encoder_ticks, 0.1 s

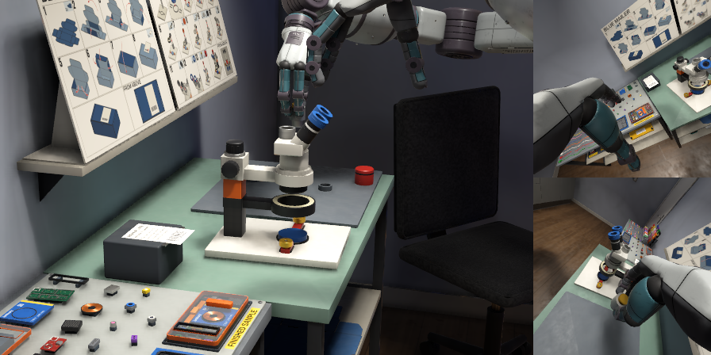R joints 106 42 -67 88 104 -76 -40, 778 -128 243, -1 0 -100, 12 99 0, 25, tips 22 33 153, 34 80 155, 9 78 154. L joints 95 87 -34 123 85 -86 35, 567 444 426, 0 0 -100, -100 0 0, 119, tips 22 14 152, 30 -130 154, 6 -130 154. Torso joints 412. Base. Camera 436 1715 662, 21 -93 -30, -98 -22 1
3258,2530,1291,3052,3226,1184,1589,25,22,33,153,34,80,155,9,78,154,3128,3043,1656,3451,3015,1065,2444,119,22,14,152,30,-130,154,6,-130,154,412,0,0,2048

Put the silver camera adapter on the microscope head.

3290,2476,1289,3059,3213,1184,1651,11,23,49,149,33,72,153,9,71,151,3127,3044,1655,3452,3015,1068,2444,119,22,14,152,30,-130,154,6,-130,154,413,0,0,2048
